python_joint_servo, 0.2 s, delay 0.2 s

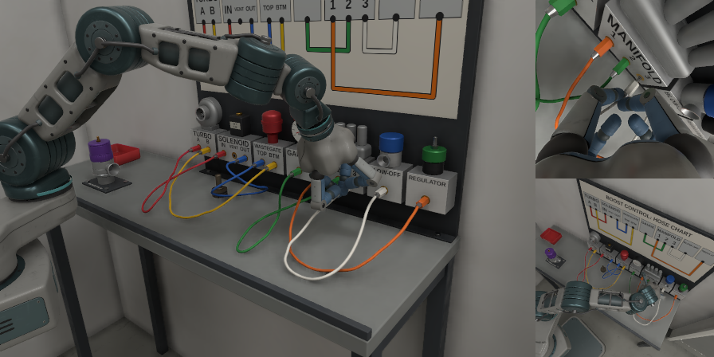R joints -30 80 42 71 -36 44 56, 663 -230 89, 49 7 -87, 22 -97 5, 16, tips 0 -14 160, -4 0 147, 0 20 124, -21 0 124. Torso joints 560. Base. Camera 63 -770 431, 57 74 -36, 78 -63 -5
arm.servo_j([-0.526, 1.403, 0.735, 1.247, -0.621, 0.766, 0.979])
arm.gripper.move(0.016)
arm.move_thumb(0.000, -0.014, 0.160)
arm.move_index(-0.004, 0.000, 0.147)
arm.move_middle(0.000, 0.020, 0.124)
arm.move_ring(-0.021, 0.000, 0.124)
torso.move(0.560)
base.move(0.000, 0.000, 0.000)

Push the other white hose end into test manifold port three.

arm.servo_j([-0.496, 1.338, 0.757, 1.205, -0.611, 0.772, 1.011])
arm.gripper.move(0.002)
arm.move_thumb(0.000, -0.004, 0.154)
arm.move_index(0.002, 0.000, 0.152)
arm.move_middle(0.000, 0.021, 0.125)
arm.move_ring(-0.020, 0.000, 0.124)
